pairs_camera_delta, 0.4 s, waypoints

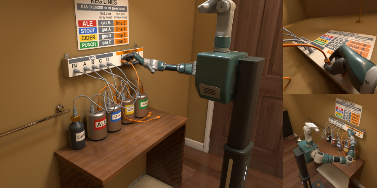R -118 -222 1518, -96 27 -5, -18 -77 -61, 6, tips 22 33 124, 15 63 125, 7 46 62, -10 43 55, -22 42 50. Base. Camera 727, 1 -95 -32

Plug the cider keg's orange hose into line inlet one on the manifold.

position x=+13 y=-3 z=-1 rotation rx=+0.0 ry=+0.3 rz=-0.1 grip=+3 thumb thumb_x=-1 thumb_y=-2 thumb_z=+0 index index_x=+0 index_y=+2 index_z=+0 middle middle_x=+0 middle_y=+0 middle_z=+0 ring ring_x=+0 ring_y=+0 ring_z=+0 little little_x=+1 little_y=-1 little_z=+1 | base forward=+0 left=+0 turn_left=+0.0
